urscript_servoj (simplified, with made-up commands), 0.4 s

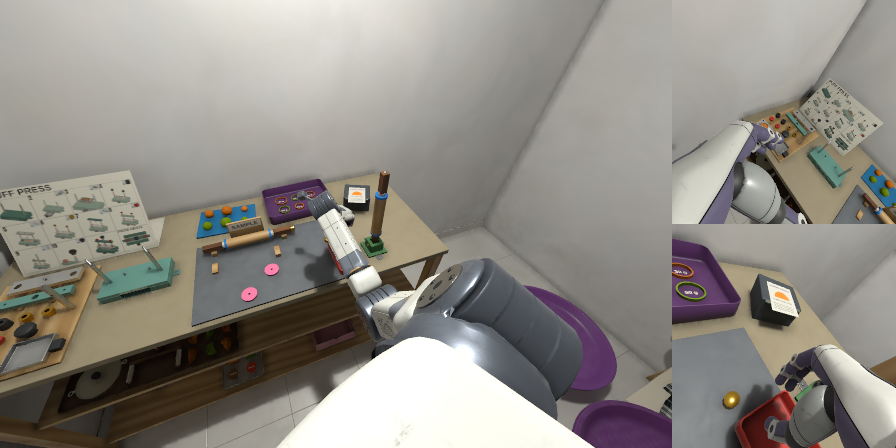R joints 21 17 19 82 -23 -85 61, 534 -558 101, 9 -2 -100, 8 -100 3, 38, tips 15 20 124, 24 73 126, 6 73 125, -10 41 66, -22 39 60. L joints 33 52 4 123 61 -88 90, 540 296 466, 39 -71 -58, -79 -59 18, 96, tips 15 12 123, 21 -106 124, 4 -106 125, -13 -107 122, -28 -104 102. Torso joints 805. Base. Head -49 42. Camera 105 -63 723, 49 -56 -67, -75 -66 0
right: servoj([0.3722, 0.3018, 0.3366, 1.4288, -0.4072, -1.4803, 1.0711])
right: rq_move(153)
right: set_thumb([0.015, 0.020, 0.124])
right: set_index([0.024, 0.073, 0.126])
right: set_middle([0.006, 0.073, 0.125])
right: set_ring([-0.010, 0.041, 0.066])
right: set_little([-0.022, 0.039, 0.060])
left: servoj([0.5767, 0.9050, 0.0624, 2.1474, 1.0573, -1.5351, 1.5727])
left: rq_move(0)
left: set_thumb([0.015, 0.012, 0.123])
left: set_index([0.021, -0.106, 0.124])
left: set_middle([0.004, -0.106, 0.125])
left: set_ring([-0.013, -0.107, 0.122])
left: set_little([-0.028, -0.104, 0.102])
set_torso([0.805])
set_base([0.000, 0.000, 0.0000])
set_head([-0.8511, 0.7404])

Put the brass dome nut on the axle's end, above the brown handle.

right: servoj([0.4746, 0.3207, 0.2775, 1.1908, -0.3990, -1.3921, 1.0276])
right: set_thumb([0.015, 0.019, 0.124])
right: set_middle([0.006, 0.074, 0.125])
right: set_little([-0.021, 0.039, 0.059])
left: servoj([0.5756, 0.9054, 0.0639, 2.1473, 1.0585, -1.5347, 1.5721])
set_base([0.000, 0.000, 0.0003])
